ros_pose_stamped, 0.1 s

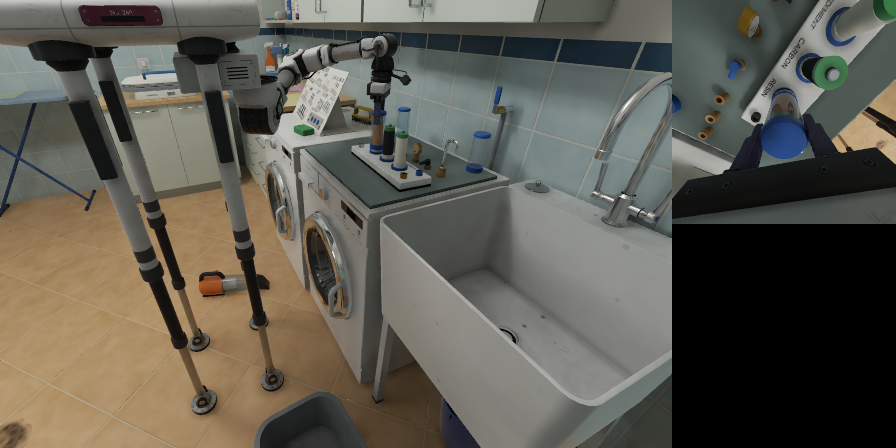R 648 -11 1016, -1 3 -100, -65 -76 -1, 53. Base. Camera 78 -1023 1307, 31 78 -53, 93 -38 -1
pose: {position: {x: 0.6484, y: -0.0108, z: 1.0164}, orientation: {x: -0.937, y: 0.348, z: 0.009, w: 0.011}}
gripper: {position: 0.0528}
base: {forward: 0.0000, left: 0.0000, turn_left: 0.000}

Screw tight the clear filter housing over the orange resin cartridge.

pose: {position: {x: 0.6484, y: -0.0116, z: 1.0155}, orientation: {x: -0.833, y: 0.554, z: 0.010, w: -0.002}}
gripper: {position: 0.0432}
base: {forward: -0.0001, left: 0.0000, turn_left: 0.000}
